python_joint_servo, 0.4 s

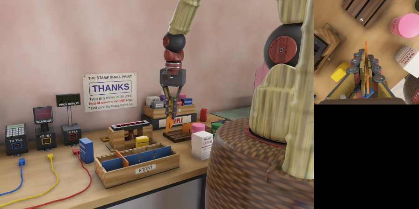R joints 15 1 39 110 -2 28 54, 454 -114 943, 4 -3 -100, -92 -39 -2, 3. Torso joints 257. Camera -69 573 1179, 64 -74 -22, -75 -66 1
arm.servo_j([0.255, 0.012, 0.681, 1.917, -0.035, 0.484, 0.948])
arm.gripper.move(0.003)
torso.move(0.257)

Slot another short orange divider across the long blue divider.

arm.servo_j([0.036, -0.029, 0.694, 1.971, -0.049, 0.447, 0.756])
arm.gripper.move(0.000)
